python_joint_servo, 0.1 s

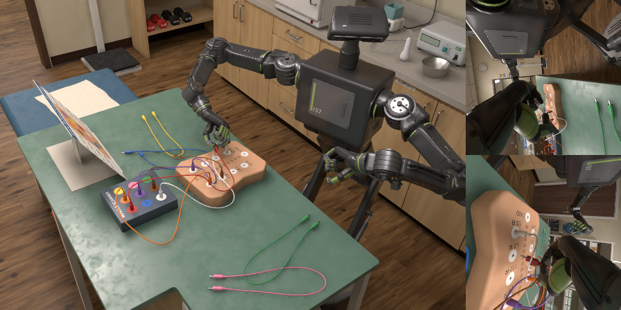R joints 71 86 -77 114 140 -53 -132, 410 -253 1014, 63 40 -66, -53 85 1, 0, tips 16 38 107, 19 52 108, 7 45 63, -10 43 56, -22 42 51. L joints 54 64 -38 119 129 -75 -109, 365 146 1088, 44 -59 -68, 80 60 -1, 12, tips 18 -28 106, 18 -66 107, 7 -44 74, -10 -41 66, -21 -39 60. Torso joints 432. Base. Camera 1345 589 1989, -60 -50 -62, -64 77 1
right.servo_j([1.244, 1.497, -1.352, 1.986, 2.449, -0.926, -2.310])
right.gripper.move(0.000)
right.move_thumb(0.016, 0.038, 0.107)
right.move_index(0.019, 0.052, 0.108)
right.move_middle(0.007, 0.045, 0.063)
right.move_ring(-0.010, 0.043, 0.056)
right.move_little(-0.022, 0.042, 0.051)
left.servo_j([0.941, 1.122, -0.659, 2.080, 2.252, -1.301, -1.902])
left.gripper.move(0.012)
left.move_thumb(0.018, -0.028, 0.106)
left.move_index(0.018, -0.066, 0.107)
left.move_middle(0.007, -0.044, 0.074)
left.move_ring(-0.010, -0.041, 0.066)
left.move_little(-0.021, -0.039, 0.060)
torso.move(0.432)
base.move(0.000, 0.000, 0.000)

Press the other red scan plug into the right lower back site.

right.move_thumb(0.018, 0.045, 0.103)
right.move_index(0.020, 0.045, 0.105)
right.move_middle(0.007, 0.046, 0.063)
right.move_ring(-0.011, 0.043, 0.056)
right.move_little(-0.022, 0.041, 0.051)
left.move_ring(-0.010, -0.041, 0.065)
